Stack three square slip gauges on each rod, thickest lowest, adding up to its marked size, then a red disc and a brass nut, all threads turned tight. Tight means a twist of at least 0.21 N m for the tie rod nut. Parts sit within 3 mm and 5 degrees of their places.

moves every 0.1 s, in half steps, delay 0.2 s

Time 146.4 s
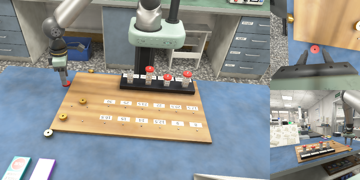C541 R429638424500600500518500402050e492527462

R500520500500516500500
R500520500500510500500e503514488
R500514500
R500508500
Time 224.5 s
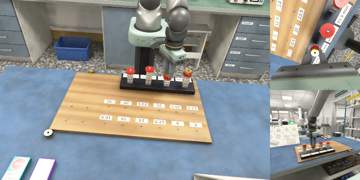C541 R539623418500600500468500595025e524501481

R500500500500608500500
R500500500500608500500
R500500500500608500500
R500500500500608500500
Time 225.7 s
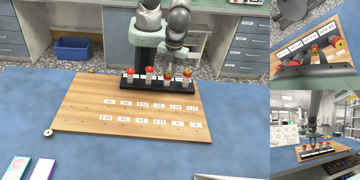C541 R539623418500600500583500444025e545502484

R500500500500608500500
R500500500500608500500
R500500500500608500500
R500500500500608500500e545520502
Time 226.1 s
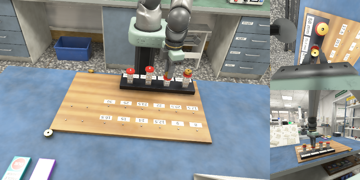C541 R539623418500600500514500401025e552504484

R500500500500608500500
R500500500500604500500
R500500500500588500500
R500500500500568500500
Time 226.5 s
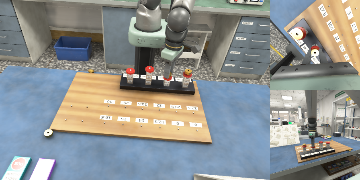C541 R539623418500600500437500422025e562508485

R500500500500538500500
R500500500500512500500
hold
hold
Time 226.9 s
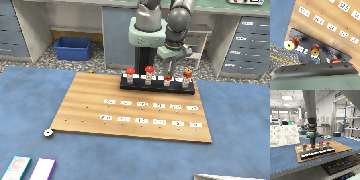C541 R539623418500600500411500455025e567511485

R500500500500496500510
R500500500500488500500
R500500500500468500500
R500500500500444500500
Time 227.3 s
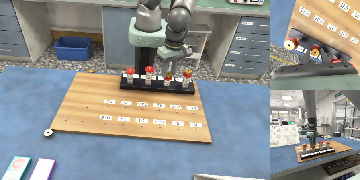C541 R539623418500600500412500453035e567511485

R498500501500420500500
R500500500500400500500
R500500500500392500500
R500500500500392500500
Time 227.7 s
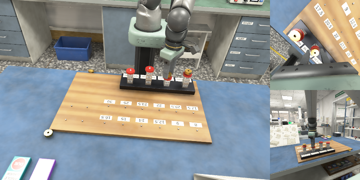C541 R538623418500600500445500417035e562508485

R500500500500392500500e468488497
R500500500500392500500
R500500500500392500500
R500500500500394500500
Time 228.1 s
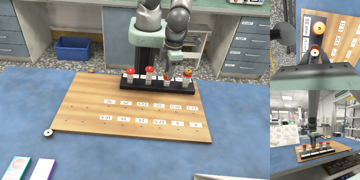C541 R539623418500600500525500403035e554505484

R500500500500394500500
R500500500500392500500
R500500500500392500500
R500500500500392500500
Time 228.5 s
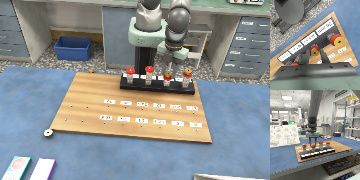C541 R539623418500600500588500452035e546503484

R500500500500392500500
R500500500500392500500
R500500500500392500500
R500500500500392500500e477500497
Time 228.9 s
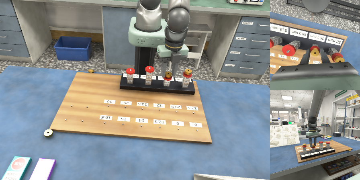C541 R539623418500600500594500533035e538501483

R500500500500392500500
R500500500500392500500
R498500501500392500500
R500500500500392500500
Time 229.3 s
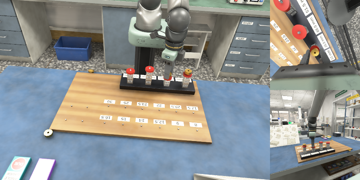C541 R539623418500600500539500592035e532501482

R500500500500392500500
R500500500500392500500
R500500500500394500500
R500500500500396500500
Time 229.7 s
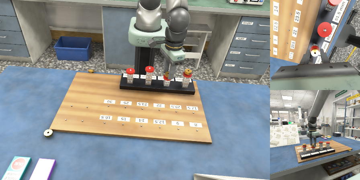C541 R538623418500600500459500591035e525501481

R500500500500410500500
R500500500500432500500
R500500500500462500500
hold
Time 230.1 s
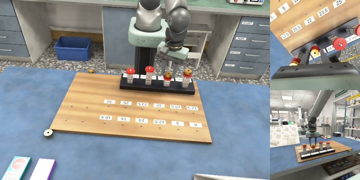C541 R539623418500600500409500541035e518502480

hold
R501500502499504498465
R501500502499512498500
R500500500500534500500
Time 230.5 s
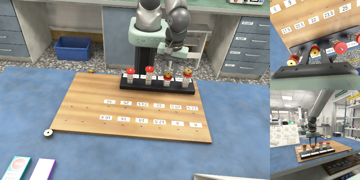C541 R539623418500600500405500531035e517503480

R500500500500556500500
R500500500500580500500e532496503
R500500500500600500500
R500500500500608500500
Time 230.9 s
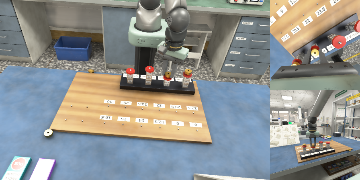C541 R539623418500600500420500560025e518502480

R500500500500608500500
R500500500500608500500
R500500500500608500500
R500500500500608500500
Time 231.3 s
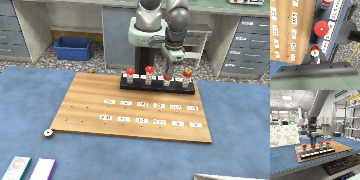C541 R539623418500600500489500599025e526501481

R500500500500608500500
R500500500502608499500
R500500500502608499500
R500500500500608500500
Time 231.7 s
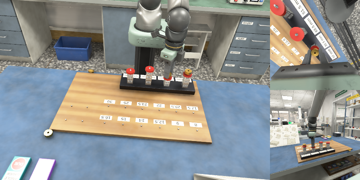C541 R539623418500600500566500575025e532501482

R500500500500608500500e538504503
R500500500500608500500
R500500500500608500500
R500500500500608500500
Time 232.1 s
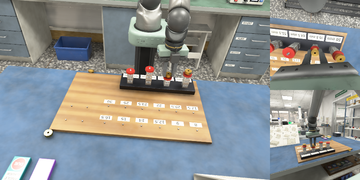C541 R539623418500600500600500502025e540502483

R500500500500608500500
R500500500500608500500
R500500500500608500500
R500500500500608500500
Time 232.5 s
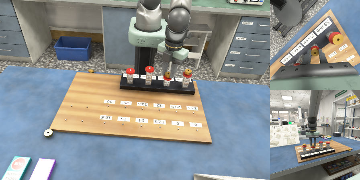C541 R539623418500600500569500428025e547503484

R500500500500608500500
R500500500500608500500e545516502
R500500500500608500500
R500500500500608500500
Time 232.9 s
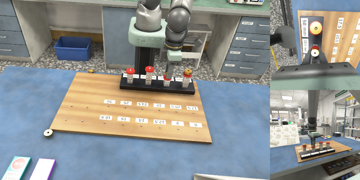C541 R539623418500600500494500400025e554505484

R500500500500604500500
R500500500500588500500
R500500500500568500500
R500500500500538500500
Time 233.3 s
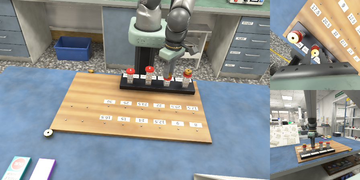C541 R539623418500600500424500435025e564509485

hold
hold
R500500500500496500510
R500500500500490500500
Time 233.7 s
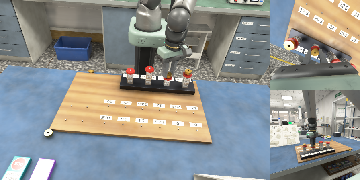C541 R539623418500600500411500455025e567511485

R500500500500478500500
R500500500500462500500
R500500500500432500500
R500500500500408500500
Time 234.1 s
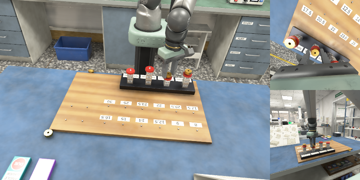C541 R539623418500600500417500444035e566510485

R498500501500400500500
R500500500500398500500e469488498
R500500500500396500500
R500500500500396500500
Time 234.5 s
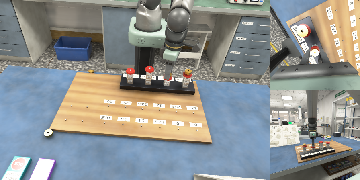C541 R538624418500600500472500404035e559507484

R498500501500396500500
R500500500500398500500
R500500500500398500500
R500500500500396500500
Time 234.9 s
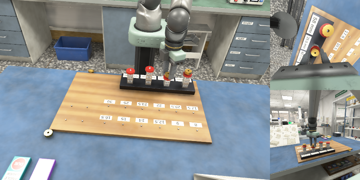C541 R539624418500600500549500413035e551504484

R500498500500396500500
R500500500500398500500
R500500500500398500500
R500500500500396500500
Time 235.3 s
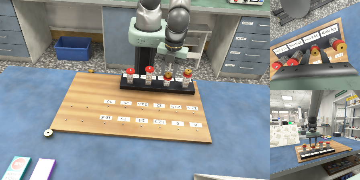C541 R539623418500600500596500474035e543502483

R500500500500396500500
R500500500500398500500
R500500500500398500500e479498496
R500500500500396500500
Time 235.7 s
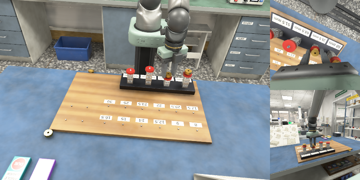C541 R539624418500600500586500550035e536501483

R500500500500396500500
R500500500500398500500
R500500500500398500500
R500502500500400500500
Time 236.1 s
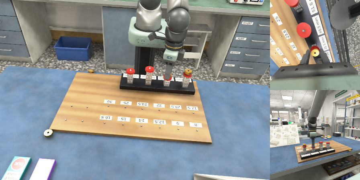C541 R538623418500600500525500597035e530501482

R500500500500424500500
R500500500500450500500
R500500500500474500500
hold
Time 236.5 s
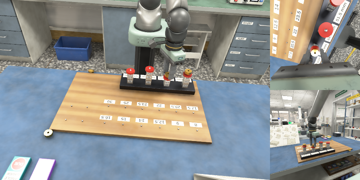C541 R539623418500600500461500592035e524501481

hold
R500500500500502500465
hold
hold
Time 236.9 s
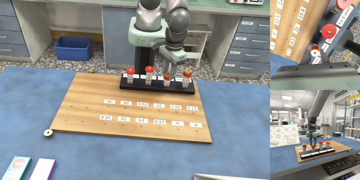C541 R539624418500600500455500589033e523502481

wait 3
R500500500500518500500
R500500500500540500500
R500500500500570500500
R500500500500594500500
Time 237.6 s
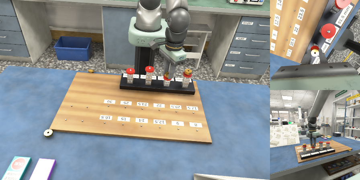C541 R539624418500600500460500592025e524501481

R500500500500604500500
R500500500500606500500
R500500500500606500500e537500505
R500500500500606500500
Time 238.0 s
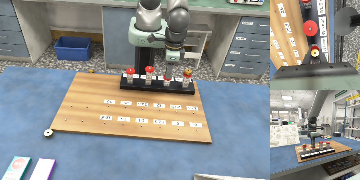C541 R539624418500600500524500597025e529501481

R500500500500606500500
R500500500500606500500
R500500500500606500500
R500500500500606500500
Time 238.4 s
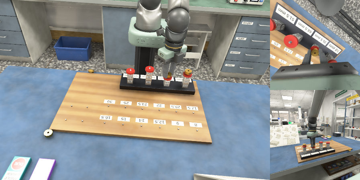C541 R539624418500600500587500549025e536501482

R500500500500606500500
R500500500500606500500
R500500500500606500500
R500500500500606500500
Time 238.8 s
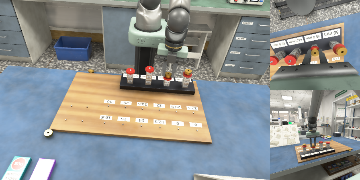C541 R539624418500600500596500471025e543502483

R500500500500606500500
R500500500500606500500e543514503
R500500500500606500500
R500500500500602500500
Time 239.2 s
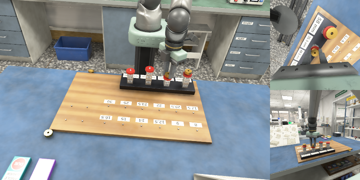C541 R539624418500600500544500410025e550504484

R500500500500580500500
R500500500500554500500
R500500500500528500500
hold
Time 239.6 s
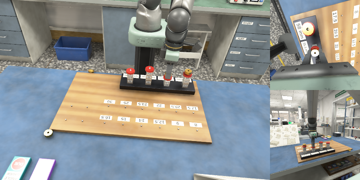C541 R539624418500600500474500403025e558507484

R500500500500504500500
hold
R498500501500506500500
R498500501500526500500
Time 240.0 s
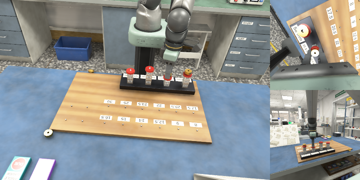C541 R539624418500600500463500407026e559507485

R500500500500542500500
R500500500500532500500
hold
hold
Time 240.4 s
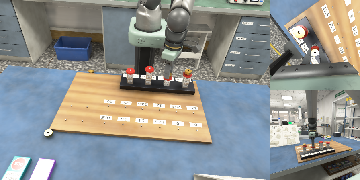C541 R539624418500600500449500414027e561508485

R500500500500502500515
hold
hold
hold
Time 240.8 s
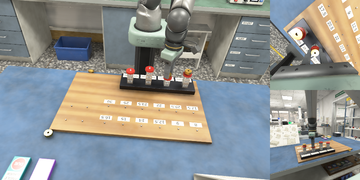C541 R539624418500600500444500417031e561508485

hold
hold
R500484500500498500500
R496464502497494503500
R485444505492482508500
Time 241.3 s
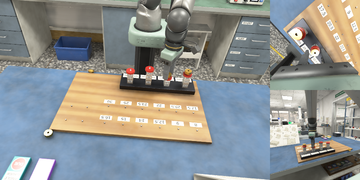C541 R539623418500600500444500417042e562508485

R470434511490468513500
R445448524488460516500
R424472535485454520500
R411500541484448522500
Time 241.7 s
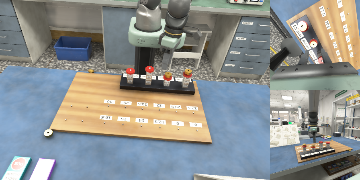C541 R534611420493600493460491409042e559502493

R407518543484442522500
R409528542484440524500
R415528540485442526500
R435522531488452523500
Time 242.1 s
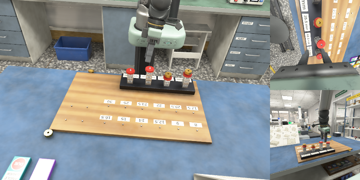C541 R514612429484596476502476403042e546493504

R452514521492466517500
R462512517493472514500
R462512517493474514500
R458514518493474514500
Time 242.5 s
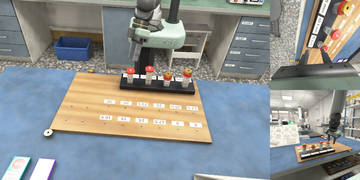C541 R501616435480590462538471412042e534490506

R457514517494470516500
R468510512496478511500
R487504506
hold
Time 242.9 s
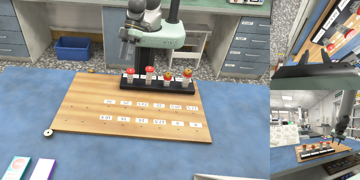C541 R492619439480586453559472424042e523489506

R500500500500500500500
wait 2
R484504498499496503500
R464510498501488506500
R444516496500478511500
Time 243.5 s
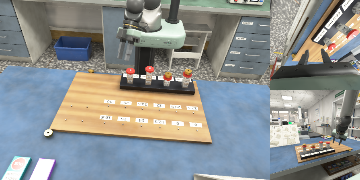C541 R491619439480585452560472425042e521489506

R432520495497472514500
R430522494498468516500e450520465
R431524497498466516500e452522466
R428526510496468517500e447526469
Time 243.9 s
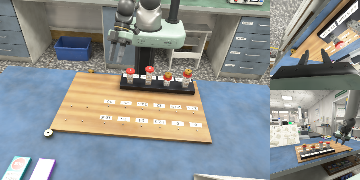C541 R480623438481584448573477435042e512492501

R426528521494470516500
R441524530489470516500
R458520534485472515500
R472518536480472515500
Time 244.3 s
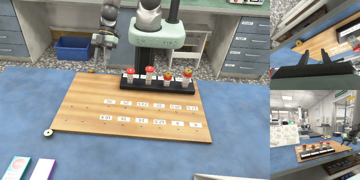C541 R464628440485580442589485456042e500497494

R476516535480472515500
R477518532483476516500
R480522524484478514500
R487524510487484510500
